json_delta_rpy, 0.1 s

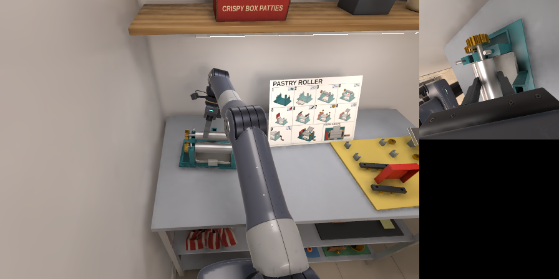R 631 135 122, -46 24 -86, 87 -9 -49, 39. Base. Head -3 46. Camera 23 150 718, 69 -3 -72, -5 -100 0

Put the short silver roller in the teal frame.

{"arm": {"position": {"x": -0.4, "y": 0.0, "z": -5.1}, "rotation": {"roll": 0.1, "pitch": 0.5, "yaw": 0.0}, "grip": 0.27}}
